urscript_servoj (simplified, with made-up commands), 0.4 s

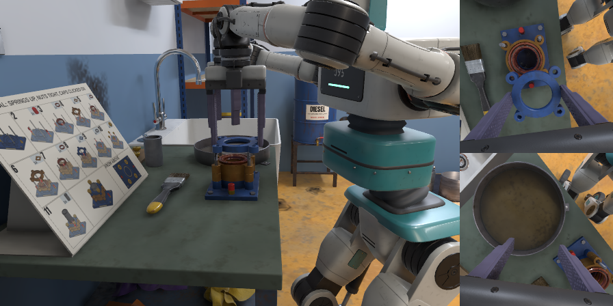R joints 105 56 -81 116 -73 105 -139, 380 -240 143, 0 0 -100, -38 93 0, 88. L joints 107 18 -86 96 107 -97 -29, 409 28 139, 0 0 -100, -94 33 0, 94. Torso joints 303. Base. Camera 584 796 331, -19 -94 -27, -98 21 -2
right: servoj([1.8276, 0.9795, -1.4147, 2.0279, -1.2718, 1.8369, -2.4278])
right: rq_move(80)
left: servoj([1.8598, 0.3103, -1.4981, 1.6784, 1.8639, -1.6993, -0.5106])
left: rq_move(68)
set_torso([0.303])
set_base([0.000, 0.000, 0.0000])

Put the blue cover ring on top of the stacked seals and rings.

right: servoj([1.8274, 0.9777, -1.4148, 2.0289, -1.2716, 1.8361, -2.4252])
left: servoj([1.8564, 0.1117, -1.5106, 1.5433, 1.8503, -1.6613, -0.4419])
left: rq_move(89)
